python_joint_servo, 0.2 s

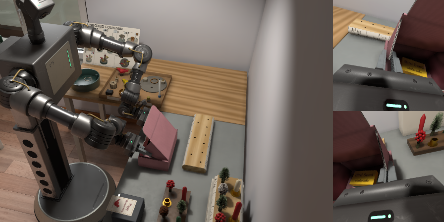R joints 75 8 -125 100 -58 -89 3, 577 -99 103, 92 0 -38, 0 -100 0, 2. L joints 78 9 -133 102 -40 -88 -8, 579 115 102, 93 0 -37, 0 -100 0, 14. Torso joints 820. Base. Camera 845 -1036 1229, -15 74 -66, 98 22 2
right.servo_j([1.303, 0.138, -2.179, 1.741, -1.020, -1.545, 0.049])
right.gripper.move(0.002)
left.servo_j([1.369, 0.158, -2.324, 1.784, -0.694, -1.541, -0.138])
left.gripper.move(0.014)
torso.move(0.820)
base.move(0.000, 0.000, 0.000)

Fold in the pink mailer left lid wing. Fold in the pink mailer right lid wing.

right.servo_j([1.299, 0.138, -2.178, 1.739, -1.020, -1.554, 0.049])
right.gripper.move(0.000)
left.servo_j([1.335, 0.193, -2.271, 1.831, -0.710, -1.599, -0.178])
